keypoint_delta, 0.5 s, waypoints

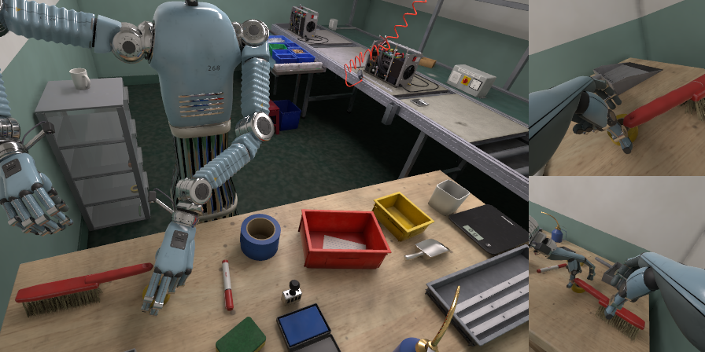R -418 515 453, 38 93 4, 51 -18 -84, 51, tips 16 55 128, 25 123 128, 7 123 127, -12 124 122, -27 127 106. L -206 654 364, -37 93 -6, -8 4 100, 84, tips 16 -39 127, 26 -139 128, 7 -139 127, -9 -63 71, -21 -61 63. Camera 1596, 5 63 78, 100 -8 0

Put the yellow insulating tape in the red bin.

R501500500498501504502499496t500499501i500501500m500500500r500500500l500499500 L500518500500500495500500504t499500500i500500500m500500500r500499500l501499500
